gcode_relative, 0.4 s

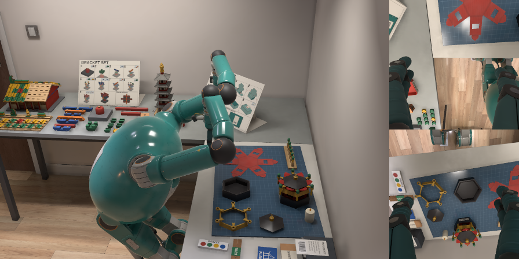R 303 12 1055, 0 0 -100, 0 100 0, 126, tips 0 -75 146, 12 74 147, -12 74 147. L 280 418 1057, 0 0 -100, 0 -100 0, 126, tips 0 75 145, 12 -74 147, -12 -74 147. Base. Camera 537 -1507 2008, -17 85 -50, 98 18 -3

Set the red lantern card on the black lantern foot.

M100 (base) 9.8 -2.7 10.0
